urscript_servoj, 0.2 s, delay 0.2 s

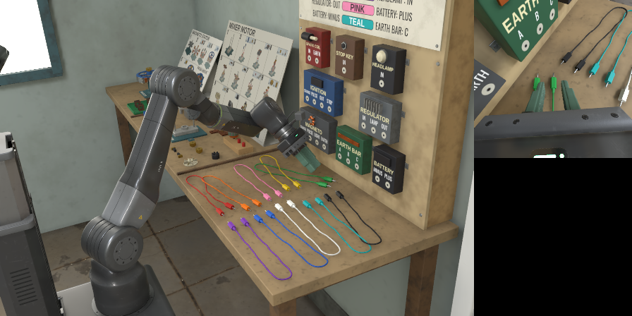R joints -24 44 72 -51 64 102, 705 66 866, 40 -59 -70, -82 -57 1, 28. Torso joints 261. Base. Camera -46 -1096 1541, 36 83 -42, 91 -42 -6
servoj([-0.4105, 0.7713, 1.2613, -0.8848, 1.1218, 1.7840])
rq_move(190)
set_torso([0.261])
set_base([0.000, 0.000, 0.0000])

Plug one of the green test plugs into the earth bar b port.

servoj([-0.4007, 0.8328, 1.2205, -0.8765, 1.1517, 1.8463])
set_base([0.000, 0.000, -0.0002])
